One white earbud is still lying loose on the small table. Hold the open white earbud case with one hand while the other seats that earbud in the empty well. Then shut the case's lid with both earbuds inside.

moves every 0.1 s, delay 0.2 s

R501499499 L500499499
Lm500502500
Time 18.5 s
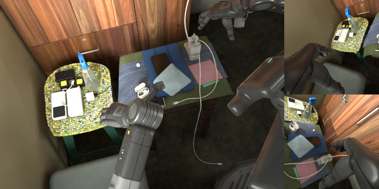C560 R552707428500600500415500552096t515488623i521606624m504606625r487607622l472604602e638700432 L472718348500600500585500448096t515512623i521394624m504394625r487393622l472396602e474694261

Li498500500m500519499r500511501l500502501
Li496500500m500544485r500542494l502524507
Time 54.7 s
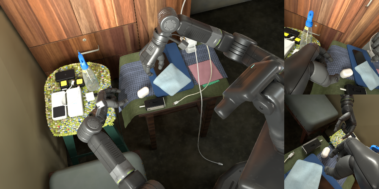C560 R498744414512599503420512442016t515526625i515569626m506543574r490540566l478539560e578728424 L463755393573553544555494417023t515480625i515426626m507457574r490459566l479460559e490739291

hold
hold
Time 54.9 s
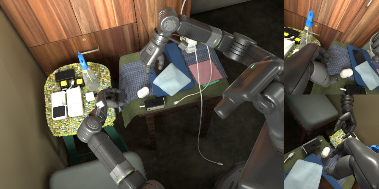C560 R498744414512599503420512442016t515526625i515569626m506543574r490540566l478539560e578728424 L463756393573553544555494417023t515480625i515426626m507457574r490459566l479460559e490739291

hold
hold
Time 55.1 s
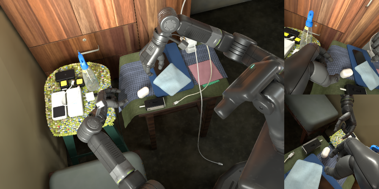C560 R498744414512599503420512442016t515526625i515569626m506543574r490540566l478539560e578728424 L463756393573553544555494417023t515480625i515426626m507457574r490459566l479460559e490740291

hold
hold
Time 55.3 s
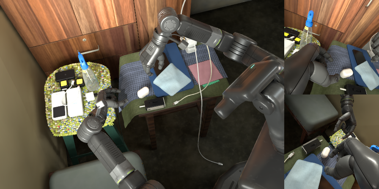C560 R498744414512599503420512442016t515526625i515569626m506543574r490540566l478539560e578728424 L463756393573553544555494417023t515480625i515426626m507457574r490459566l479460559e490740291

hold
hold
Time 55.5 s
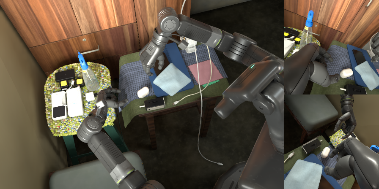C560 R498744414512599503420512442016t515526625i515569626m506543574r490540566l478539560e578728424 L463756393573553544555494417023t515480625i515426626m507457574r490459566l479460559e490740291

hold
hold
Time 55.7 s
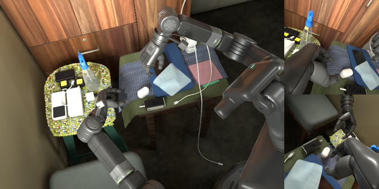C560 R498744414512599503420512442016t515526625i515569626m506543574r490540566l478539560e578728424 L463756393573553544555494417023t515480625i515426626m507457574r490459566l479460559e490740291

hold
hold
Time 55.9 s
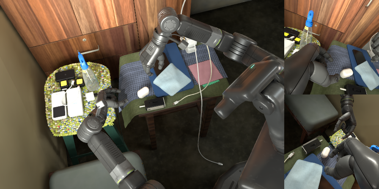C560 R498744414512599503420512442016t515526625i515569626m506543574r490540566l478539560e578728424 L463756393573553544555494417023t515480625i515426626m507457574r490459566l479460559e490740291

hold
hold
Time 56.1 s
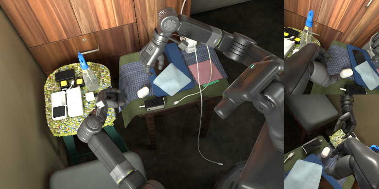C560 R498744414512599503420512442016t515526625i515569626m506543574r490540566l478539560e578728424 L463756393573553544555494417023t515480625i515426626m507457574r490459566l479460559e490740291

hold
hold
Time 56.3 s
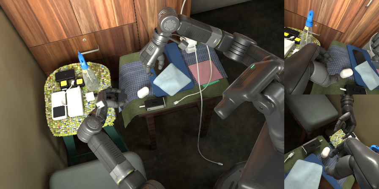C560 R498744414512599503420512442016t515526625i515569626m506543574r490540566l478539560e578728424 L463756393573553544555494417023t515480625i515426626m507457574r490459566l479460559e490740291

done
